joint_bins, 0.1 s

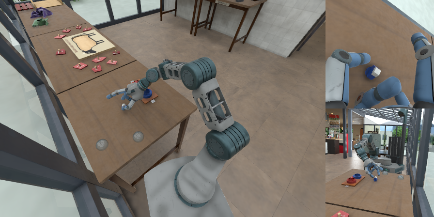R joints 57 -75 45 83 -49 22 52, 561 237 54, 4 74 -67, 100 -6 -1, 59, tips 0 -39 157, 93 0 158, 0 39 158, 24 0 98. Torso joints 487. Base. Camera 12 143 651, 59 -16 -79, -26 -96 0

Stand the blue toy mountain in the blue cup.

128 128 130 129 129 126 126 94 128 128 128 128 128 128 128 128 128 128 128 128 128 128 128 128
